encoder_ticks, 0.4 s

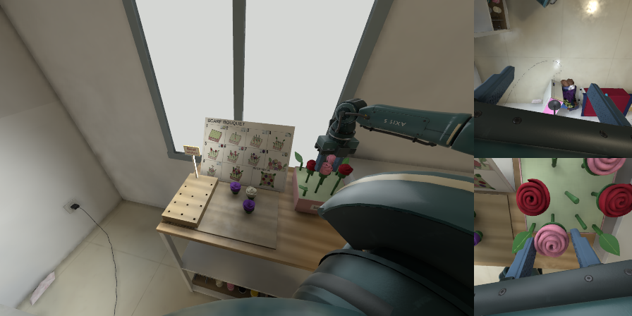R joints 70 106 -77 102 -86 82 29, 284 -574 210, 0 0 -100, -54 -84 0, 52. L joints 121 87 -89 133 115 -112 79, 268 337 359, 0 -1 -100, -48 88 -1, 110. Torso joints 414. Base. Head -36 37. Camera 100 -50 596, 65 -46 -60, -58 -81 0
2842,3256,1170,3205,1071,2982,2374,52,3429,3043,1035,3558,3352,775,2943,110,414,0,0,2048,1643,2470

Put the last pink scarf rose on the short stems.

2832,3252,1153,3204,1067,2955,2377,42,3429,3043,1035,3558,3352,775,2943,110,414,0,0,2048,1644,2470
